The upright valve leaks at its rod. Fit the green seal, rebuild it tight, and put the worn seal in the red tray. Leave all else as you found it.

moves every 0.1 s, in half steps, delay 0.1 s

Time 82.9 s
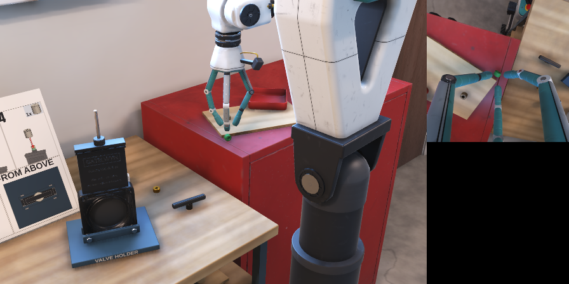C527 R503635536500600500408500461027t500480699i518510699m483510699e592547551

R502498496500544500500
R502498496500544500500
R500498496500544500500
R500498496500544500500
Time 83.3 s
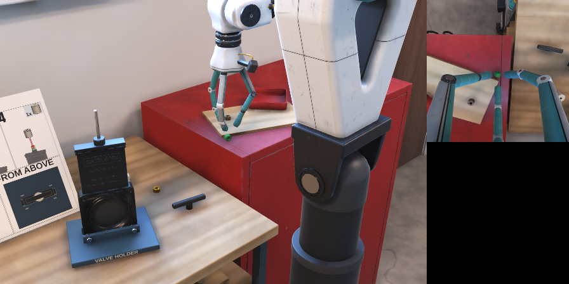C527 R503635536500600500401500484027t500480699i518510699m483510699e592547551

R500500496500544500500
R500500496500544500500
R499500497500544500500
R500498496500544500500
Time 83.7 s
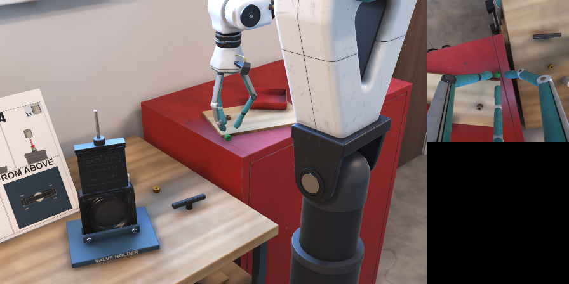C527 R503635535500600500400500509027t500480699i518510699m483510699e592548551

R500498496500544500500
R502498496500544500500e507498499
R502500496500544500500
R502500496500544500500
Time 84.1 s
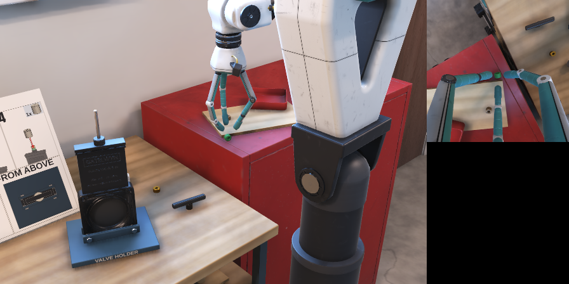C527 R504635535500600500407500536027t500480699i518510699m483510699e593549551

R500500496500544500500
R500498496500544500500
R499498497500544500500
R499500497500544500500
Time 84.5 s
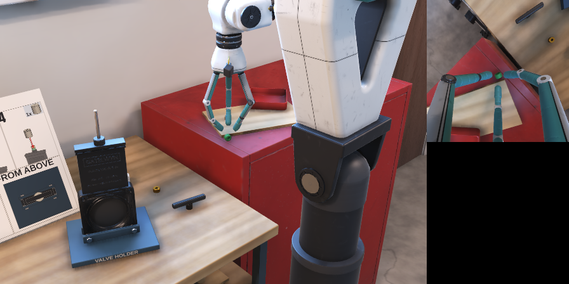C527 R504635535500600499419500558027t500480699i518510699m483510699e593550550

R500500496501544498500
R500502496501544498500
R500500496502544501500
R499500497502544501500
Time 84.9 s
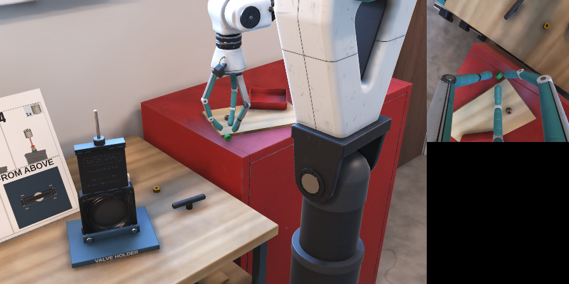C527 R504636535500600500435501576027t500480699i518510699m483510699e593552550

R502502496502544501500
R502506496500542500500
R500518496500530500500e504506497
R499528497500518500500e502508496
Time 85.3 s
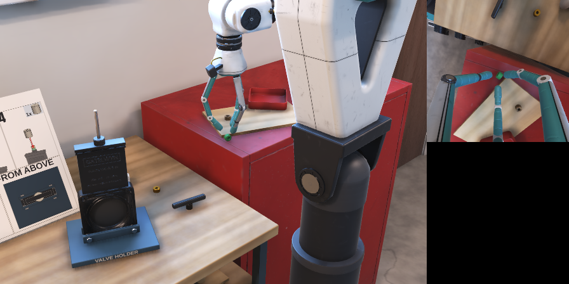C527 R504637535500600500456500590027t500480699i518510699m483510699e593553549

R500534496e502510496
R499528497
R502518496
hold
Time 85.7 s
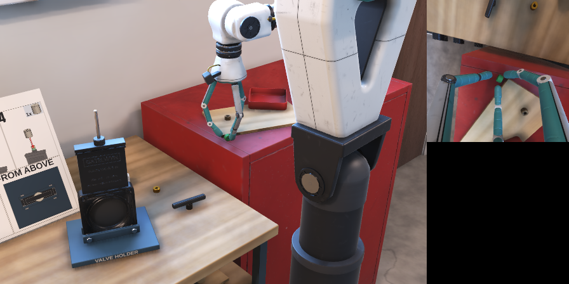C527 R504641535500600500461500592027t500480699i518510699m483510699e593555549

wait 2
R499498497
hold
Rt500505500i496498500m504498500
hold
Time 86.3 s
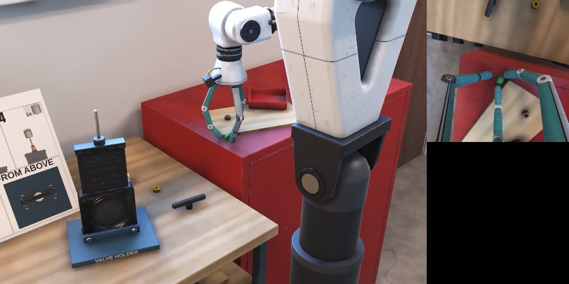C527 R504643535500600500460500592027t500480699i518510699m483510699e593555549

Rt500505500i496498500m504498500
Rt500505500i496498500m504498500
Rt500505500i496498500m504497500
Rt500505500i501500500m499500500
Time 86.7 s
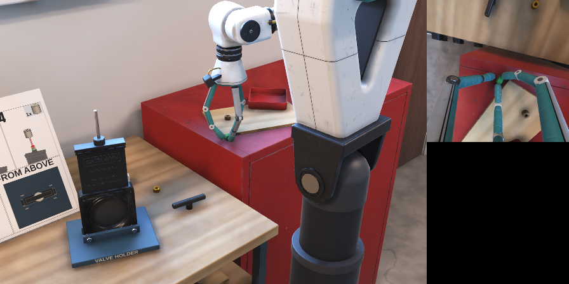C527 R504643535500600500460500592015t500488699i513508700m487508700e593555549

Rt500505500i501500500
Rt500505500
Rt500505500
Rt500502499i496498499m504498499
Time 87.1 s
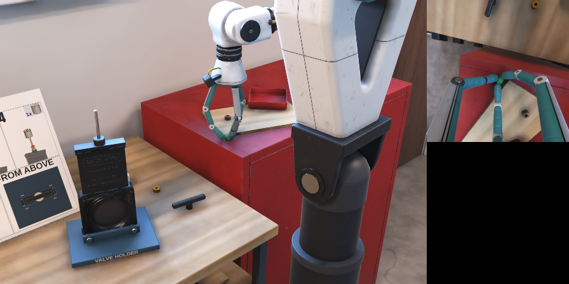C527 R504643535500600500460500592012t500495700i514508700m486508700e593555549

Rt500505498i490494497m510495497
Rt500507497i487493496m512493496
Ri489495496
hold
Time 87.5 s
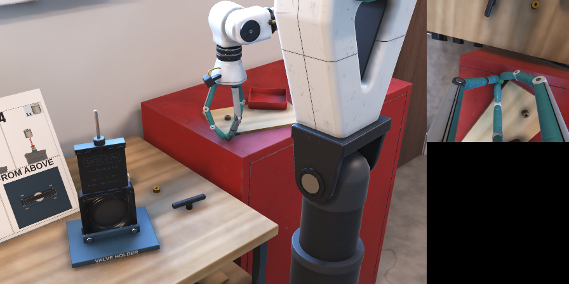C527 R504642535500600500460500592006t500497698i511506699m488506699e593555549

hold
hold
R499492497
R499478497
R500468500496500498500
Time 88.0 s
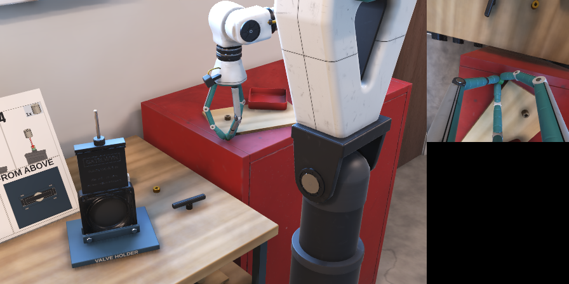C527 R504642535500600500460500592005t500498698i511506699m488505699e593555549

R501466507491500495500
R502472513486500492500
R502482517480500491500
R504490522474500489500
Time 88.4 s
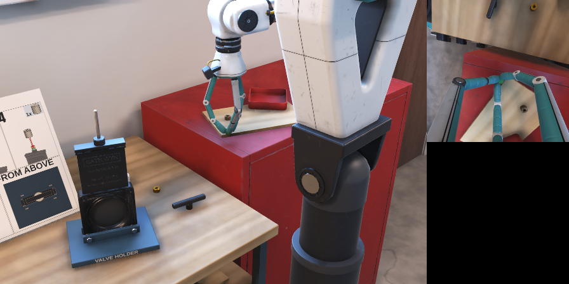C527 R504638536502600495461506592005t500498698i511506699m489505699e592552550

R505496530469500486500
R506500540460500481500
R508500549451500478500
R506500553445502475500
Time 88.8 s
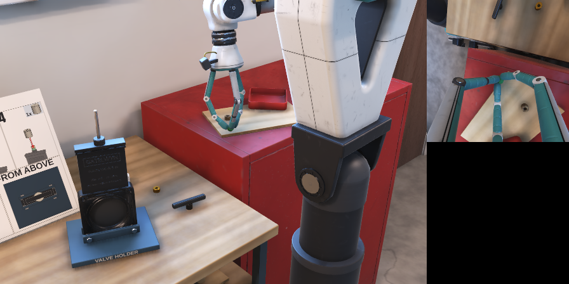C527 R506637539509598480461522590005t500498698i511506699m489505699e589551550

R507502551445502475500
R505500541452500479500t500505498i491495496m510496496
R505500532461500484500
R504504522471500487500
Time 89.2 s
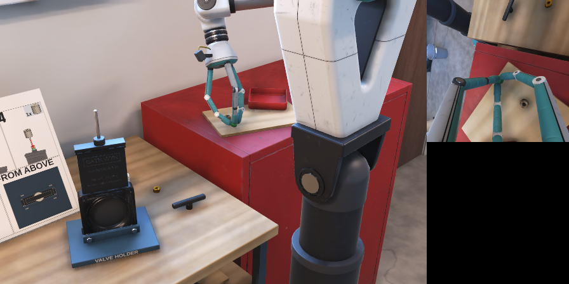C527 R508637546521585452467553578005t500498698i511506699m489505699e577553551

R504512518478500490500
R503518511486500492500
R502520505
R502518501
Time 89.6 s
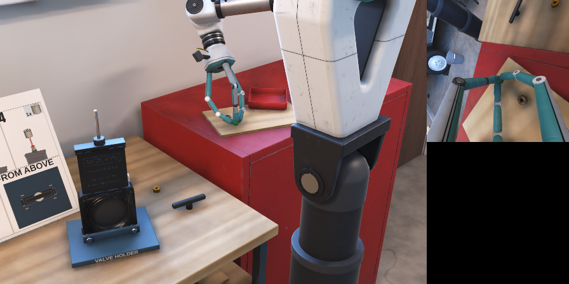C527 R508638549526575439471566569005t500498698i511505699m489506699e567556550

hold
R502504496
hold
hold
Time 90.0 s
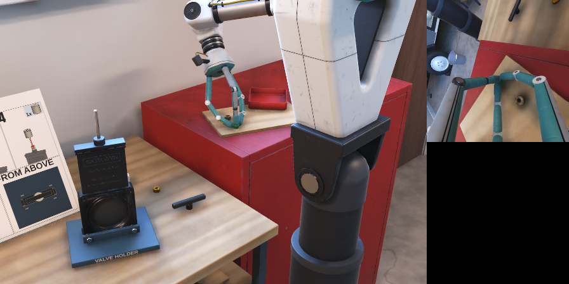C527 R509641550526574438471567569005t500497698i511505699m489505699e565557549

R502500496500500500500t500503499i495498499m505498499
Rt500501500i499500500m500500501
Rt500499500i501501500m499500500
R500498496t500498500m499501500
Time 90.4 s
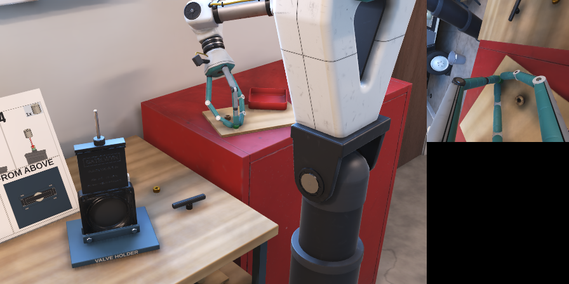C527 R509641550526574438471567568008t500497699i513506699m488506699e565557549

Rt500497500i501501499m499501499
Rt500497500i502501500m498502500
Rt500486500i507505500m493505500
Rt500486501i507505501
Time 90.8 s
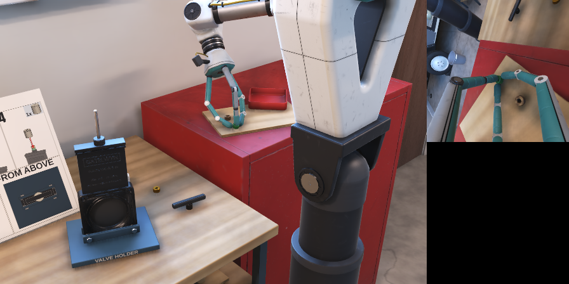C527 R509641550526574438471567568017t500490698i516508699m485508699e565557549

Ri504503501
Ri502503501m496503501
Ri502503501m497503501
Rm496504501
R502498496504500502500i503504501
R502498496509500505500m496504502e520488506
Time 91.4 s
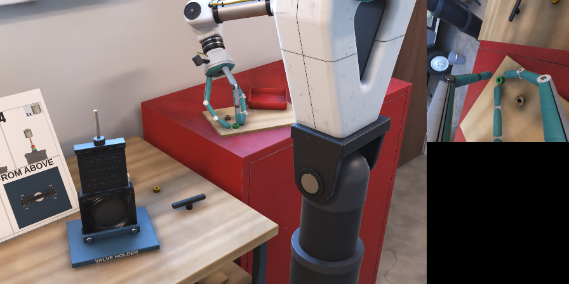C527 R509640550526574439471567569029t500480699i518510699m481510699e565557549

R503496495517500507500i503504501m496505502
R502496492520500509500i503504501
R502494492522500510500i503504501
R502494492522500510500i502505501
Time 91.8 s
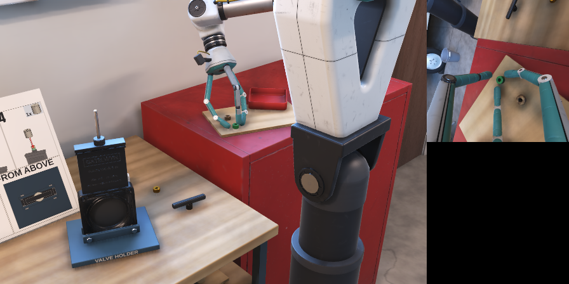C527 R509640550523581446468559575030t500480699i520510699m480510699e572554550

R502496492522500510500m497505501
R502496492522500510500m497505501
R502496492521500511500i501503501
R501496494521500511500m498504501
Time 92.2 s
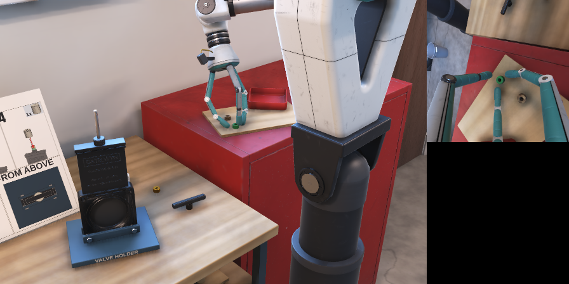C527 R509640549519588457466547581033t500480699i520512700m478512700e579553551

R504498493522500510500m499504501
R502498492522500510500
R502498492522500510500i500501500
R502498492522500510500m500502500
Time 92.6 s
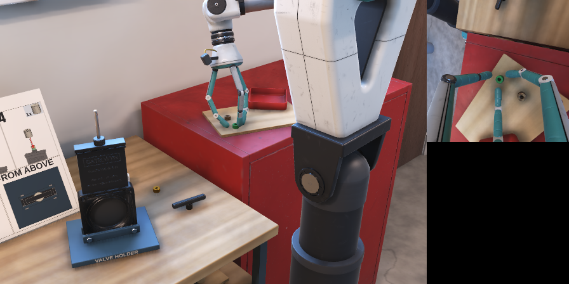C527 R509640549514594468463535586034t500480699i521513700m478513700e586551551

R502500492522500510500
R503500490520500509500i500499500m501501500
R503500490519500510500i500499500
R501500489519500510500i499499500m501500500
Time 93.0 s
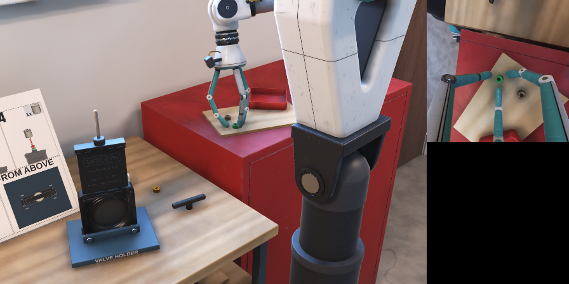C527 R509641549509597479462523590033t500480699i520513700m479514700e591551550

R503500490521500511500i499499500
R501500489524500511500i499499500m501499500
R503502490524500511500i498498500
R503502490524500511500
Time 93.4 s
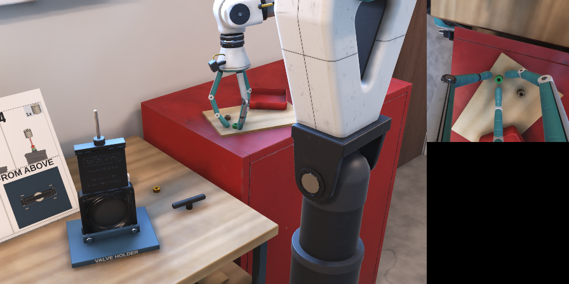C527 R509641549504600492461509592031t500480699i519511700m480513700e596551549

R502502492518500509500m500499500
R501500494511500506500
R500500496505500503500
hold
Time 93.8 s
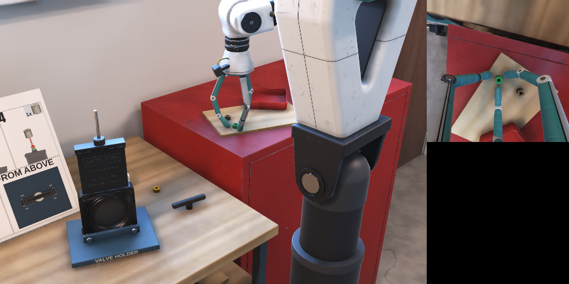C527 R509642549500600500461500592030t500480699i518510700m480512700e599551549

hold
hold
Rt500503500i497499500m503498500
Rt500505500i495498500m505497500
Rt500505500i495497500
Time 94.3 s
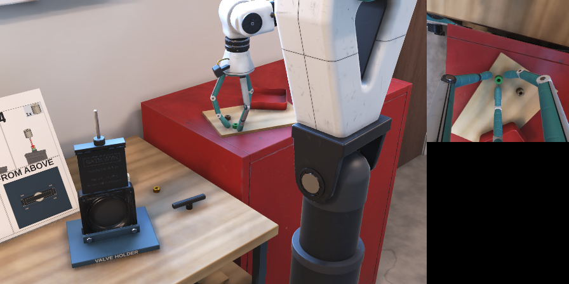C527 R509642549500600500461500592029t500481699i517510700m480512700e599551549

Rt500505500i496497500m505497500
Rt500505500i496497500m504497500
Rt500505500i495497500m504497500
Rt500501500m505497500
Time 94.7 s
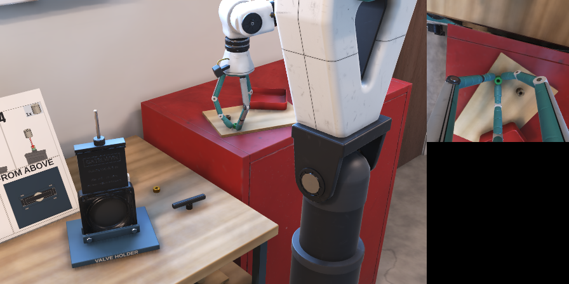C527 R509642549500600500461500592015t500488699i512507700m486508700e599551549

Rt500503499i495497498m505498498
Rt500507497i491495496m510495496
Rt500512496i486492494m514492494
Rt500511496
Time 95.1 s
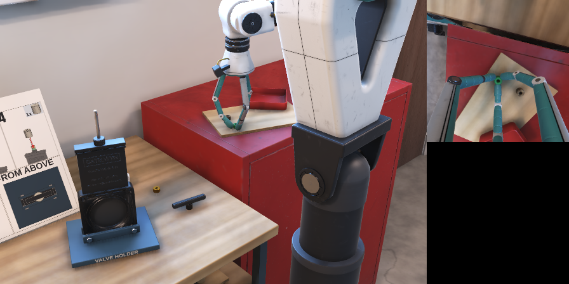C527 R509642549500600500461500592012t500489699i511506700m487507699e599551549

hold
R499494497t500509497
R499478497500496500500t500508497e503484504
R499454497500486500500
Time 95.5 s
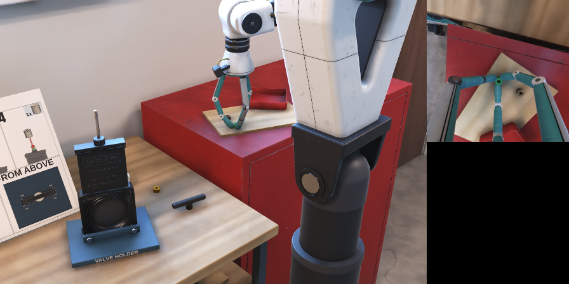C527 R509642549500600500461500592010t500491699i510505699m487507699e599551549

R497422494500460500500
R492398489500434500500
R478386473500408500500
R462384452500392500500
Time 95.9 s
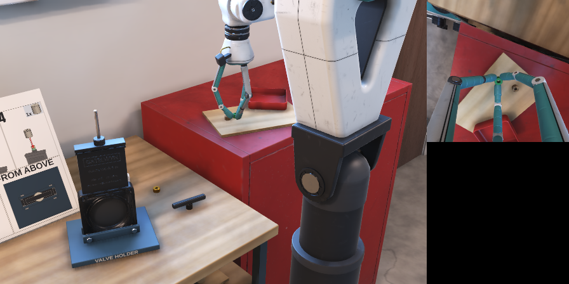C527 R508630548500600500440500580010t500491699i510505699m487507699e599545550

R441392428500384500500e440466518
R426400410501380498500e414468520
R414408397501378498500i486494494m515493494e393468517
R408410392501378498500
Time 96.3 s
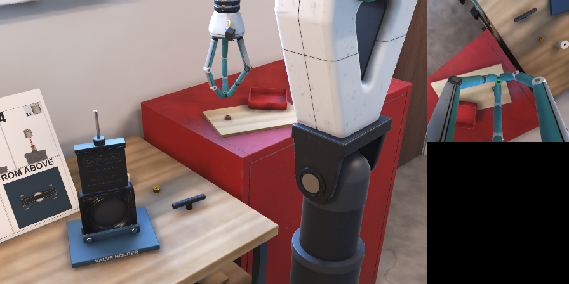C527 R499613538499600500404499528010t500491699i510505699m487507699e587540553

R407412391500378500500
R407412389500376500500
R406414388500376500500
R405418385498374499500
